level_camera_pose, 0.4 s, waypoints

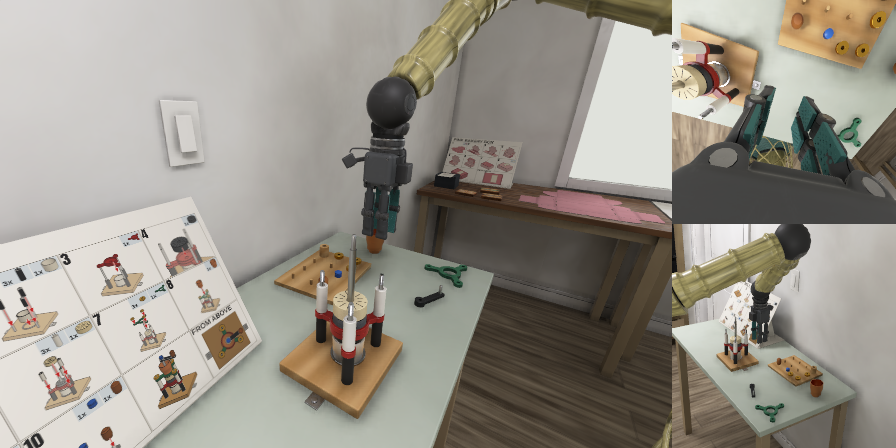R 96 219 584, -1 100 0, 52 1 85, 34. Base. Camera 423, 1 35 94, 100 -3 0
R524555396499600500552501585034 B500500500

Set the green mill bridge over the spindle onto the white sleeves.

R545570420500600500550500587037
